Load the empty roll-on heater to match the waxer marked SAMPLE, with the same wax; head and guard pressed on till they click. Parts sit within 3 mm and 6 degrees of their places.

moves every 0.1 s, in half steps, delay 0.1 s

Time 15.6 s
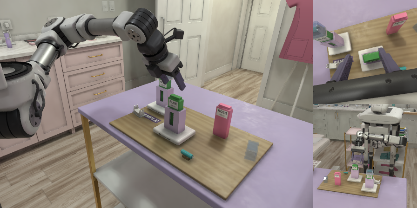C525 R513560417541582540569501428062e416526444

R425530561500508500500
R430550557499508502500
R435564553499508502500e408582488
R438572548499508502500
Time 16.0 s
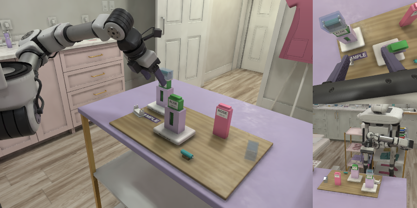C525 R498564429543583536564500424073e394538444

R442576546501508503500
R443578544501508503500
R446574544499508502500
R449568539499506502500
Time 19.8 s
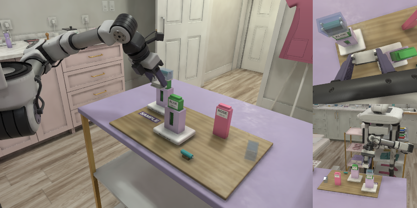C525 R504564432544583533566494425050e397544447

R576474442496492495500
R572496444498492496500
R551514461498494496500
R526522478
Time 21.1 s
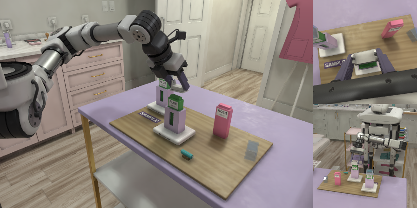C525 R519563416545583533571490431050e420533447

R489508491
R494510494
R498512496
R500510500
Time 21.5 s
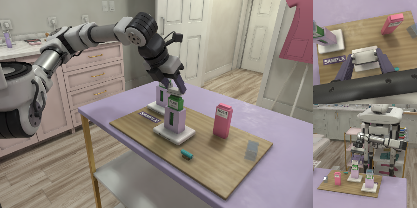C525 R516564414544583533571490431050e420534447

R500510500
R501508498
R502506497
R504506498504500505500
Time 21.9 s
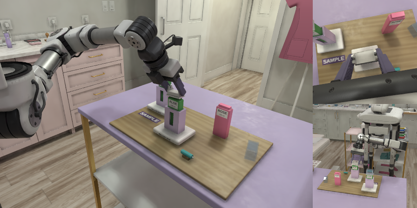C525 R516566414544583533571490431050e420534447

R503508499508500510500
R500514500510500511500
R499518502509500508500
R500524500
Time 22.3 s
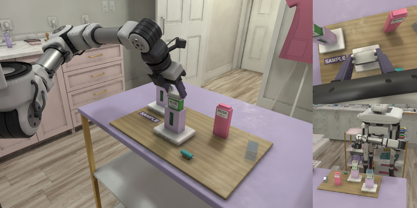C525 R517568414540584537572497430050e423531446

R499530502
R499530502500500504500
R499528502
R499516502
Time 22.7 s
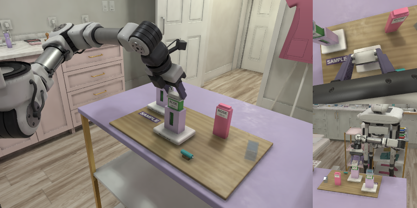C525 R517568414540582540572500430050e424530446

R499504502
R499502502
hold
hold
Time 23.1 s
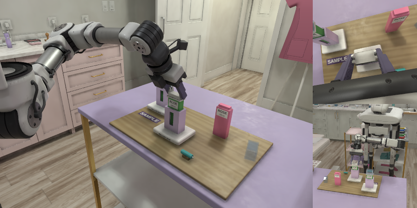C525 R517568414539583540571500430050e424530445

hold
hold
hold
hold
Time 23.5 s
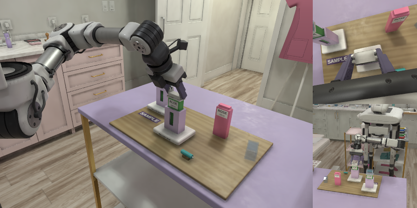C525 R517568414539583540571500430050e424530446

hold
hold
hold
hold
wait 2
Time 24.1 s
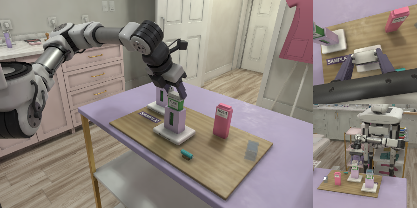C525 R517568414539583540571500430050e424530446

hold
hold
hold
hold
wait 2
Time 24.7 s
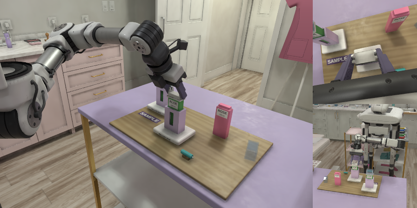C525 R517568414539583540571500430050e424530446

hold
hold
hold
hold
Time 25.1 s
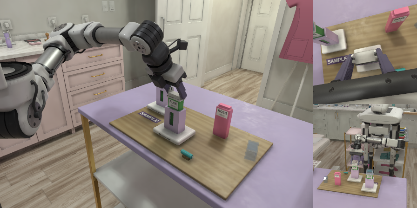C525 R517568414539583540571500430050e424530446

hold
hold
hold
hold
hold
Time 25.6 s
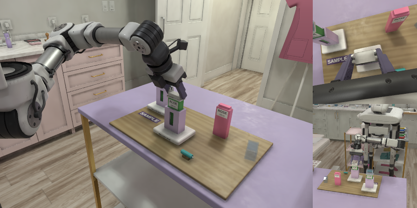C525 R517568414539583540571500430050e424530446

hold
hold
hold
hold
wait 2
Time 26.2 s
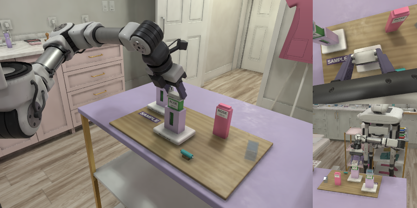C525 R517568414539583540571500430050e424530446

hold
hold
hold
hold
hold
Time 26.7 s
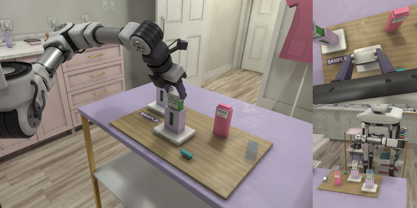C525 R517568414539583540571500430050e424530446

hold
hold
R498502499499500502511
hold
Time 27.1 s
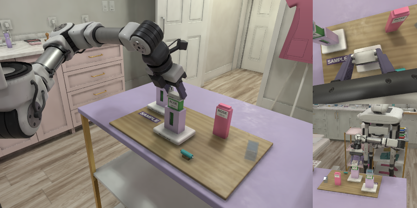C525 R517568414539583540571500430050e424530446

hold
hold
hold
hold
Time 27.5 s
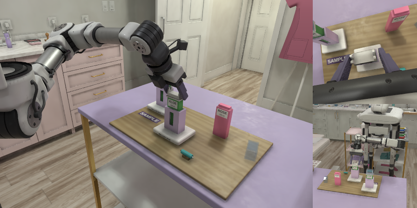C525 R517568414538583540571500430061e424530446

R500496500
R500484500
R500466500499502502500e504494498
R501438498500516507500
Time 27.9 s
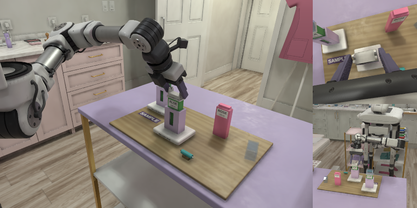C525 R517566414538584539571500430061e424529445

R505420489499534513473
R512434460500552522500
R520464428499566528500
R526498412499572531500
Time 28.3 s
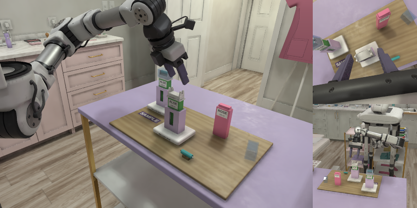C525 R518553408537588528548508413049e426526444

R526526412499574531500e578518493
R519554426500574529500e573538497
R513574439500574529500
R508592455499572531500
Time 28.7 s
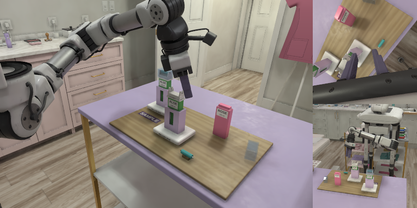C525 R522560391527596511495513401034e441529442

R504600464499572531500
R502602471499570531500
R500596474500566526500e537526490
R500572481500550519500e525508490
